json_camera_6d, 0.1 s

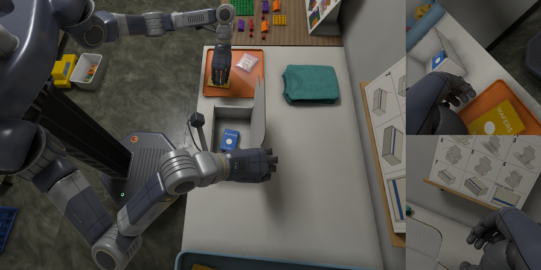R 136 52 598, 37 2 93, 93 -7 -37, 26, tips 15 26 124, 21 67 125, 4 67 125, -13 68 122, -27 70 109. L 65 -260 1004, 8 38 92, 20 -91 36, 73, tips 15 -3 125, 21 -90 126, 4 -91 125, -13 -91 121, -27 -89 109. Base. Camera 901, -8 -39 -92
{"right": {"position": [0.136, 0.052, 0.598], "rotation": [-0.057, -0.997, 0.043, 0.926, -0.069, -0.371], "gripper": 0.026, "thumb": [0.015, 0.026, 0.124], "index": [0.021, 0.067, 0.125], "middle": [0.004, 0.067, 0.125], "ring": [-0.013, 0.068, 0.122], "little": [-0.027, 0.070, 0.109]}, "left": {"position": [0.065, -0.260, 1.004], "rotation": [-0.976, -0.154, 0.153, 0.200, -0.911, 0.361], "gripper": 0.073, "thumb": [0.015, -0.003, 0.125], "index": [0.021, -0.090, 0.126], "middle": [0.004, -0.091, 0.125], "ring": [-0.013, -0.091, 0.121], "little": [-0.027, -0.089, 0.109]}, "base": [0.000, 0.000, 0.000]}

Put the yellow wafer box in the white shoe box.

{"right": {"position": [0.136, 0.052, 0.599], "rotation": [-0.057, -0.997, 0.043, 0.926, -0.069, -0.371], "gripper": 0.026, "thumb": [0.015, 0.026, 0.124], "index": [0.021, 0.067, 0.125], "middle": [0.004, 0.067, 0.126], "ring": [-0.013, 0.068, 0.122], "little": [-0.027, 0.070, 0.109]}, "left": {"position": [0.068, -0.245, 1.042], "rotation": [-0.976, -0.155, 0.150, 0.200, -0.911, 0.362], "gripper": 0.073, "thumb": [0.015, -0.003, 0.125], "index": [0.021, -0.090, 0.126], "middle": [0.004, -0.091, 0.125], "ring": [-0.013, -0.091, 0.121], "little": [-0.028, -0.093, 0.108]}, "base": [0.000, 0.000, 0.000]}
